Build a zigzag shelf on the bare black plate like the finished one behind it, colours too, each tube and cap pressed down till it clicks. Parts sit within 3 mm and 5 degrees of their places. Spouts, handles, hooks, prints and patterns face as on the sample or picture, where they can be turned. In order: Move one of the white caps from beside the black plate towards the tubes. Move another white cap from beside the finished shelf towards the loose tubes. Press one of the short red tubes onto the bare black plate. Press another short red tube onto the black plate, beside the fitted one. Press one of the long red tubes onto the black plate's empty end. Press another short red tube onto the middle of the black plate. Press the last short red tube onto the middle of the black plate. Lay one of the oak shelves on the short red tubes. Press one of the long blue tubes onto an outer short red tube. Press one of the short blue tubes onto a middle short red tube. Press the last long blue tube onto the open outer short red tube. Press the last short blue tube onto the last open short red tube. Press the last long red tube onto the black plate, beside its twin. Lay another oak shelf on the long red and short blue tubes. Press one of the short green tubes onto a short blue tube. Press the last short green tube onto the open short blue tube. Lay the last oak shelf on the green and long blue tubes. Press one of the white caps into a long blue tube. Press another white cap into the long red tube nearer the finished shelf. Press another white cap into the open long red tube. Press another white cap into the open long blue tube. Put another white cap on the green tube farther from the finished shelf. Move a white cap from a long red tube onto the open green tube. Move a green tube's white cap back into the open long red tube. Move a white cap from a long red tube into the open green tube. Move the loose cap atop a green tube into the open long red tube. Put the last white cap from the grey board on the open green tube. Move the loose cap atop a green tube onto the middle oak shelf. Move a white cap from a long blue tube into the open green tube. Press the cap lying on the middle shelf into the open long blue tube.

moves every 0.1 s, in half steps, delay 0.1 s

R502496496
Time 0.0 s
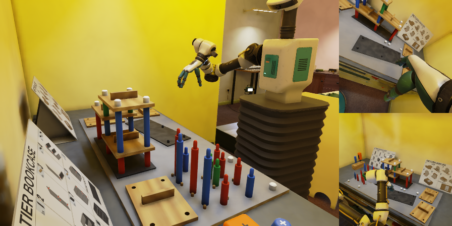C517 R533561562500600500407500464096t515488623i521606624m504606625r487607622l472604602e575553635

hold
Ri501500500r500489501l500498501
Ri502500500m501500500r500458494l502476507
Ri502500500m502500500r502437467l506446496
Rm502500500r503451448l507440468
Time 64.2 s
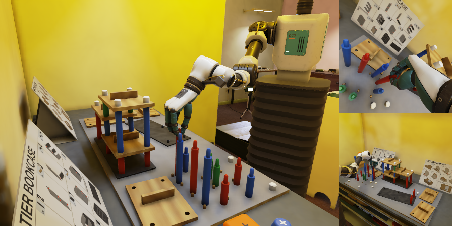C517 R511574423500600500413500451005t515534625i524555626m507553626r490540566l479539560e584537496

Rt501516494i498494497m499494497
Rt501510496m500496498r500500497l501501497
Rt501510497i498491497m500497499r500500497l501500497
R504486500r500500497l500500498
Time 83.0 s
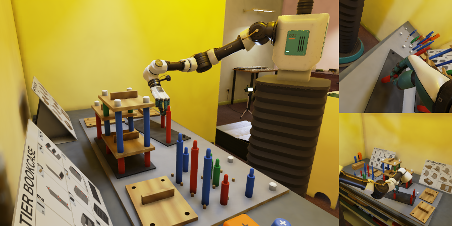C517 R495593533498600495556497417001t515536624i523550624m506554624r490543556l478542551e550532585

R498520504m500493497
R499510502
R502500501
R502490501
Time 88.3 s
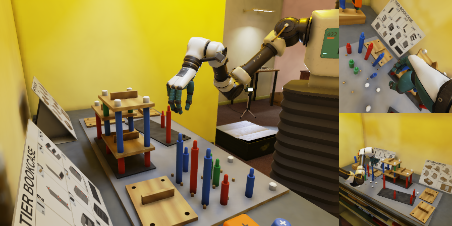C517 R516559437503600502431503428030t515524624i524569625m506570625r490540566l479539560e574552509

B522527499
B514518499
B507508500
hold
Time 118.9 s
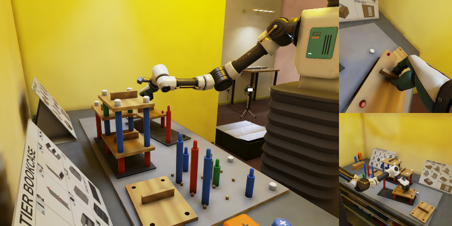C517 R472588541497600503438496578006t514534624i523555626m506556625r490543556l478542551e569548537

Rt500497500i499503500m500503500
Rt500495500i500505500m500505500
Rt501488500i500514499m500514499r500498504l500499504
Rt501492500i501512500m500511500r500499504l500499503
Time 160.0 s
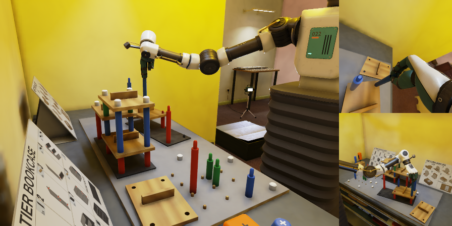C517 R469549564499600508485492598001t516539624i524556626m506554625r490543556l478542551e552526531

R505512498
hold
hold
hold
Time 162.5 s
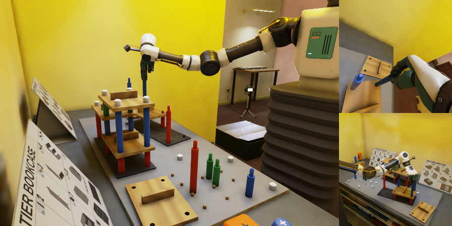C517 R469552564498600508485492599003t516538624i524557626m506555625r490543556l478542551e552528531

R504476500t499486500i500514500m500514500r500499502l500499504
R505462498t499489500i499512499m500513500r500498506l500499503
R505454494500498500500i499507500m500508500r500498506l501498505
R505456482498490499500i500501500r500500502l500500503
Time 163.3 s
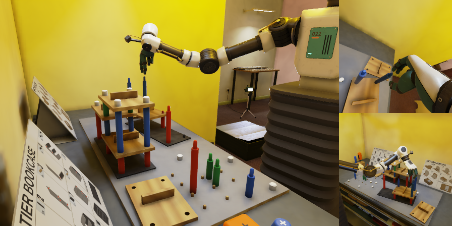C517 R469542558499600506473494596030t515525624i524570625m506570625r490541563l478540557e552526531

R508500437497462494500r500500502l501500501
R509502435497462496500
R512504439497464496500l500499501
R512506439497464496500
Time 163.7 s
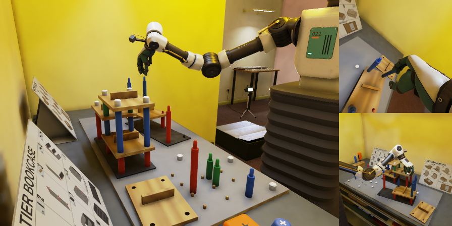C517 R470542545502600505447497585030t515525624i524569625m506570625r490541565l479540559e554531533

R512508439497464496500
R513508437496464498500
R515510438496464498500
R516510439498464499500
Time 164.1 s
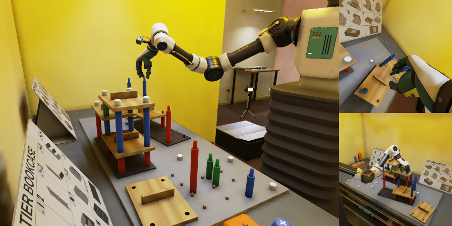C517 R472544532503600504427500568030t515525624i524569625m506570625r490541566l478539560e557535533

R516510439499464497500
R517510437499462497500
R517510437498462499500
R519512438498464499500
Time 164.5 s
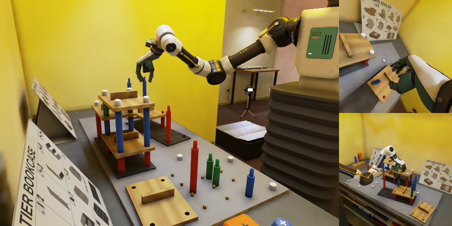C517 R475547518504600504411501546030t515525624i524569625m506570625r490541566l478539560e560539533

R518510440496464498500
R520512440498464499500
R520512440498464499500
R521512439498462499500
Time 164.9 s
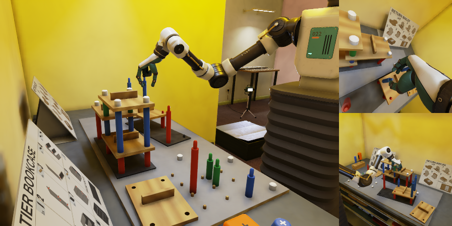C517 R479551506504600504402503521030t515525624i524569625m506570625r490541566l478539560e562544531

R523512440498462499500
R522512441498464499500
R521512443498466499500
R521510448498468499500
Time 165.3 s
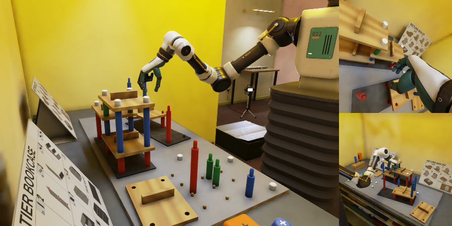C517 R483554493503600504400504493030t515525624i524569625m506570625r490541566l478539560e565547528

R519508456497472501500
R513504471497482501500
R509502482498490499500
R505498491500494500500
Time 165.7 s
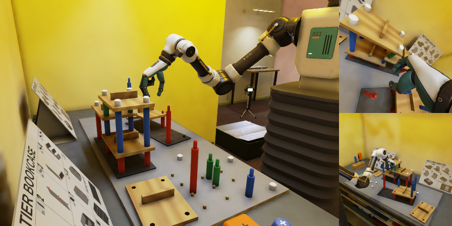C517 R486556484503600503404503473030t515525624i524569625m506570625r490541566l478539560e566550524

hold
R503496499
hold
hold
B495505500
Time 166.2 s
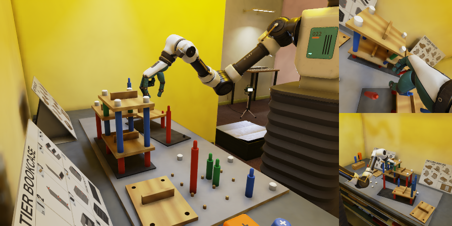C517 R487557483503600503404503471030t515525624i524569625m506570625r490541566l478539560e566550524

B487514499
B479524498
B472531497
B468536496
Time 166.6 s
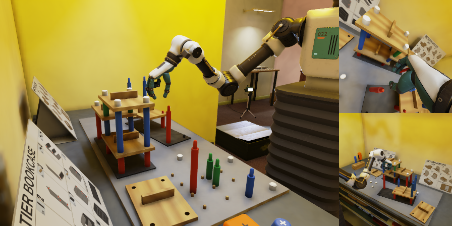C517 R496557482503600503404504471030t515525624i524569625m506570625r490541566l478539560e574551523

B467537496
B468536497
B471531497
B478524498
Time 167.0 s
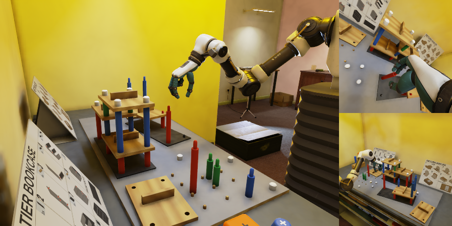C517 R519556480502600503404503472030t515525624i524569625m506570625r490541566l478539560e596550520

B486516499
R494502499
hold
hold
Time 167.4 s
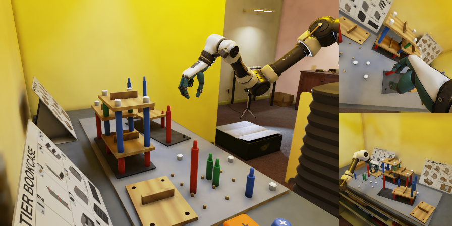C517 R526556479502600503404503473030t515525624i524569625m506570625r490541566l478539560e606550519

hold
hold
hold
hold
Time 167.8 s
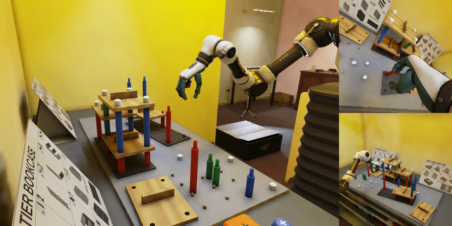C517 R525557479503600503404504473030t515525624i524569625m506570625r490541566l478539560e605550519

hold
hold
hold
hold
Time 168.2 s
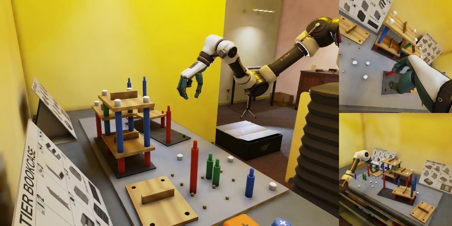C517 R525557479503600503404503473030t515525624i524569625m506570625r490541566l478539560e606550519

R506498492500496500500
R508500484500490500500
R513504471499482502500
R517508459497476501500
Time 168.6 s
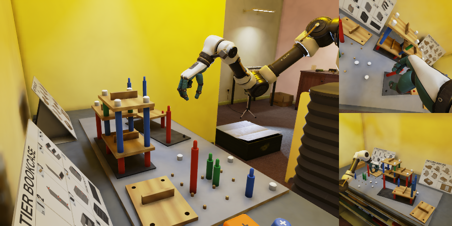C517 R526557477502600503405503468030t515525624i524569625m506570625r490541566l478539560e606551518

R520512449497470501500
R521512443497464501500
R524514441497462501500
R524514441497462501500
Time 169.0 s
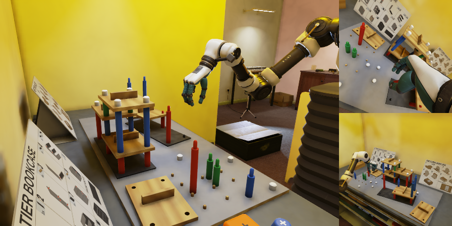C517 R530561466501600502416502447030t515525624i524569625m506570625r490541566l478539560e607553513

R524514441499462502500
R526514441499462502500
R525516443498462499500
R525516443498462499500
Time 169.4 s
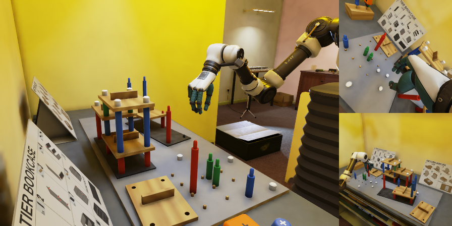C517 R535564453500600501434501425030t515525624i524569625m506570625r490541566l478539560e609556505

R525514443500464500500
R527514444500464500500
R528514442498462499500
R528514442498462499500
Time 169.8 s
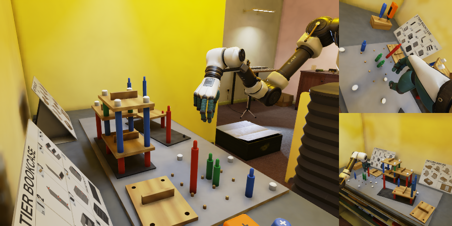C517 R540568441500600501457501410030t515525624i524569625m506570625r490541566l478539560e610556496

R527514444500462500500
R527514444499462502500
R527516444500462500500
R529516445500462500500
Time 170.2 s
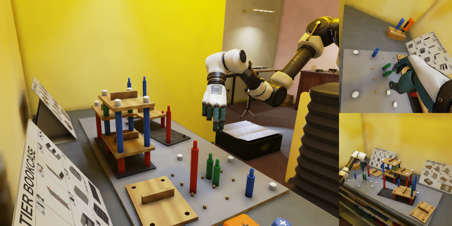C517 R545572429500600501484501401030t515525624i524569625m506570625r490541566l478539560e611555486

R529514445498462499500
R529514445498462499500
R528514447500464500500
R531516446500464500500
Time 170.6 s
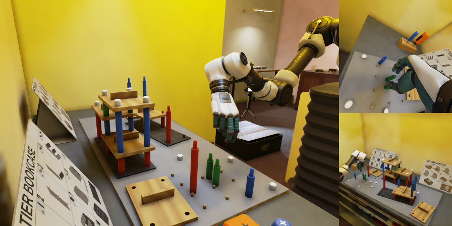C517 R551576418501600500513500401030t515525624i524569625m506570625r490541566l478539560e611552476

R532516447500462500500
R531514449500462500500
R530514450499462502500
R531516449497464501500
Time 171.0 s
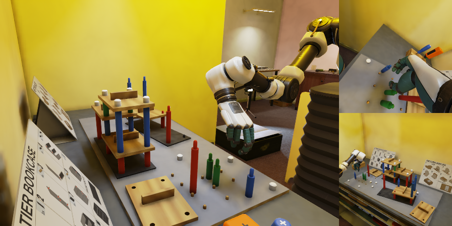C517 R557580406501600501539501408030t515525624i524569625m506570625r490541566l478539560e612546466

R531516453498466499500
R528512465500472500500
R520508474499480502500
R515504485499488502500
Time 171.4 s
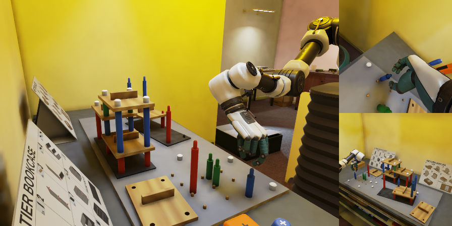C517 R562584398501600500560500420030t515525624i524569625m506570625r490541566l478539560e611538457

R508500493
hold
hold
hold
hold
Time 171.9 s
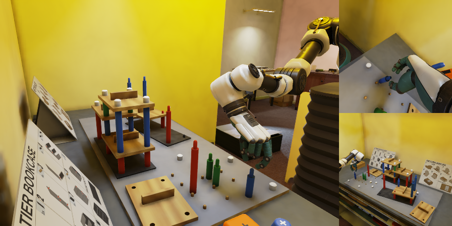C517 R563585396500600500562500422030t515525624i524569625m506570625r490541566l478539560e612537455

R502506501t500503500i500496500m500496500
R502518501500498500500i500498500m500499500
R502528501i500497500m500497500
R502532501t500503500i500498500
R504526502i500495500m500496500
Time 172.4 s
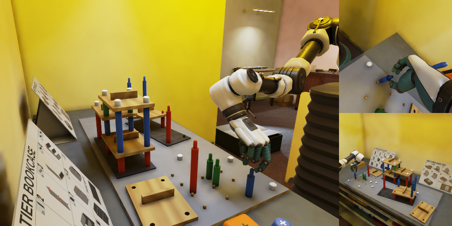C517 R563589396500600500563500422025t515527624i524567625m506568625r490541566l478539560e611536455

R504518500t500503500i500495500m500496500
R504508500t499503500i500495500m500496500
Ri500495500m500496500
R503496499t500503500i500495500m500496500
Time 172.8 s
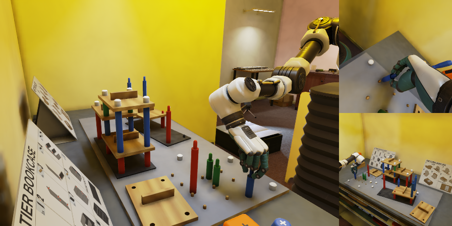C517 R563594396500600500563500422016t515531624i524561625m506563625r490541566l478539560e611536455

Rt500503501i500494500m500496501
Rt500503500i500494499m500496500
Rt500504500i500494500m500495500
Rt500505500m500494500
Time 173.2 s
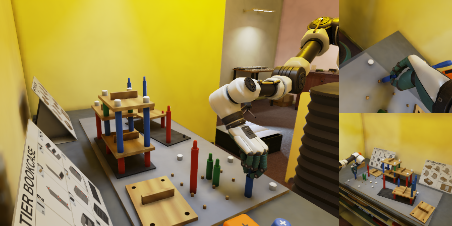C517 R563594396500600500563500422007t515534625i524554625m506558626r490541566l478539560e611535455

Rt500502499i500499499m500499499
Rt501508497i499497498m500497497r500500499l501500499
Rt501515494i498495497m500494496r500500497l501500497
Rt502517494i498494497m500492496
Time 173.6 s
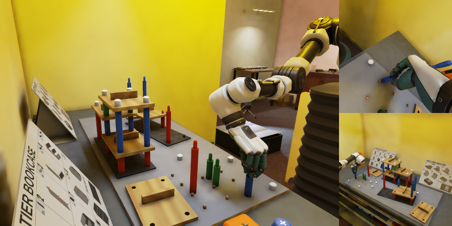C517 R563594396500600500563500422003t515535624i524551625m506556625r490540565l479539559e611535455

Rt501510497i499496498m500494497r500500497l501500497
Rr500500497
R503486499t500509497i499497499l500500498
R504474500r500500497l500500498
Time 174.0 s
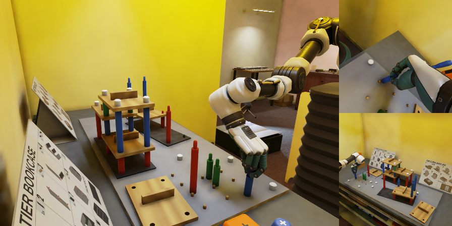C517 R563594396500600500563500422002t516537624i524551625m507556625r490540561l479539556e611535455

R503460504500502500500
R498448512500504500500r500501497l500501498
R482440534500512500500
R469442556502522501500
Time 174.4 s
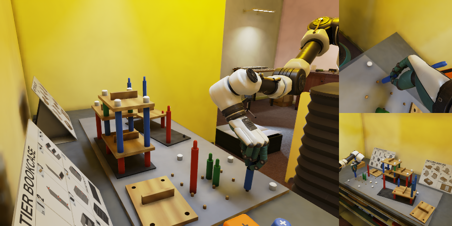C517 R563587397500600500562500422002t515537624i523552625m507556625r490540559l479540553e611537456

R458452575501528498500t500511496i499496498m499493496r500501499l500501498
R453464586501532498500t501513495i499495498m499492496
R451474589501534498500t501514495m499491496r500501499l500501499
R451480589500536500500t500509497i499497499m500494497r499501499
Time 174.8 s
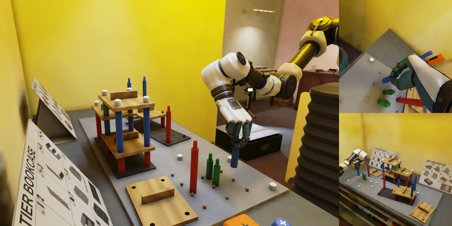C517 R554577412500600500546500411001t515537623i524551625m506556625r490542557l478541551e608543468

R453484590500534500500m500493497r499501499
R452484592502534501500
R452484592502534501500
R453486593500536500500
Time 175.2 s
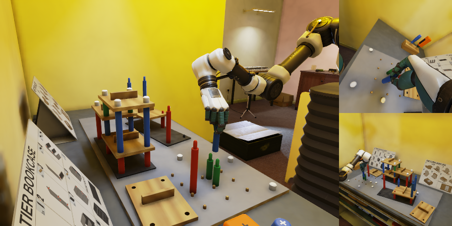C517 R542574431501600500522500402002t515537623i524552625m506557625r490543556l478541551e603547485

R455486594500536500500
R455486594502536501500
R456486592502534501500
R457486595502534501500
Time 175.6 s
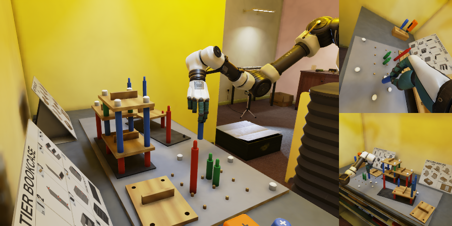C517 R532571452501600501495501400002t515537623i524552625m506557625r490543556l478541551e600547503

R459484596502536501500
R460486594500536500500
R459486596500536500500
R459486596502536501500
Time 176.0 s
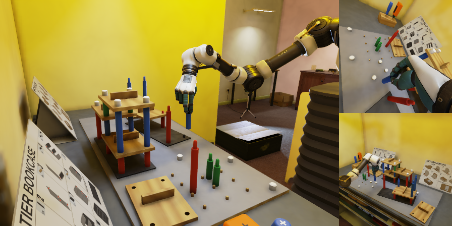C517 R522569472501600501469501405002t515537623i524552625m506557625r490543556l478541551e599543519

R460488594503536499500
R460490594502536501500
R461492592502536501500
R461492592502538501500
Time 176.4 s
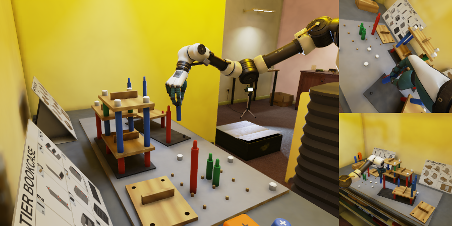C517 R512567493502600502445502416002t515537623i524552625m506557625r490543556l478541551e598536531

R462494591501538503500i499497499m499492496
R462494589501536503500t499509497i499498499
R465496588501536503500
R466496586502536505500i500497499
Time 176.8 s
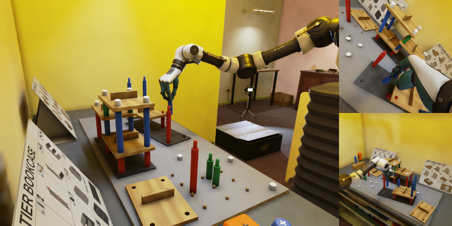C517 R503567512502600501424502435001t515537623i523552625m506556625r490543556l478541551e598531537

R472498575502532505500t500511496i499496499m500492496
R478496563503526504500t500513496m500491496
R487494543503520504500t500514495i499496498
R495496527503512504500i499495498m499490495
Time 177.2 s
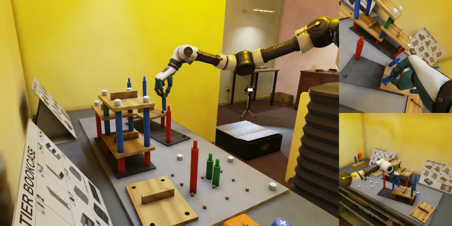C517 R496567529500600502411501454001t515537623i523551625m506556625r490543556l478541551e597528538

R501496512m499489495
R503496504
R503496499500500500500
hold
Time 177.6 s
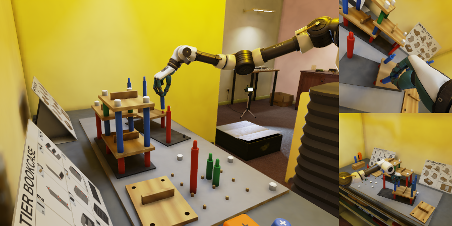C517 R495567533498600503409500459001t515538623i523551625m505556625r490543556l478541551e597527539

hold
hold
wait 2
R506494497
hold
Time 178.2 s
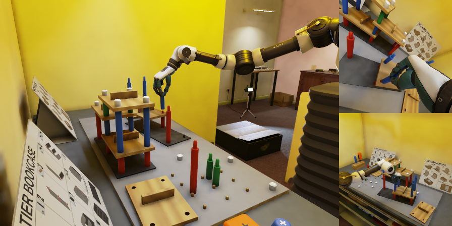C517 R494567533499600503409500459000t515538623i523551625m505556625r490543556l478541551e596527539

hold
hold
R506500501496502503500
R507502499495502506500
R509502500494500508500
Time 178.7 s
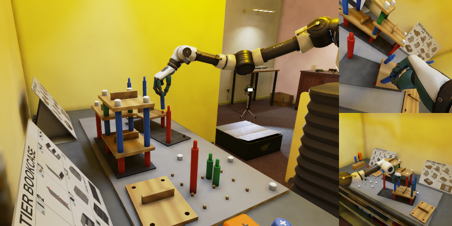C517 R495567532498600501409499460000t515538623i523551625m505556625r490543556l478541551e597527540

R509502500493500505500
R506506501
R504512500
R504514497499500502500i499497499
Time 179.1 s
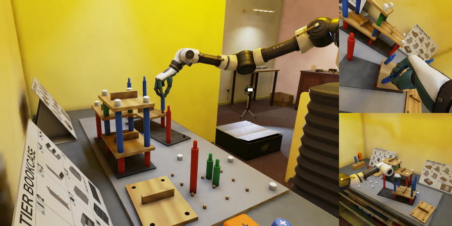C517 R495569533494600497409494460000t515538623i523551625m505556625r490543556l478541551e600528544

R504512497
R505504498
hold
hold
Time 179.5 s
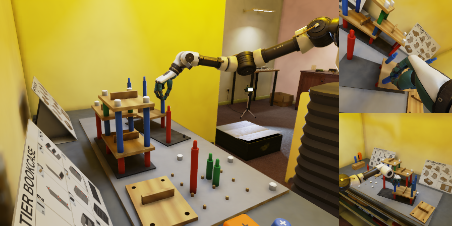C517 R495572532494600497409493460001t515538623i523551625m505556625r490543556l478541551e600529544

hold
R503506499
R503518499
R505524498
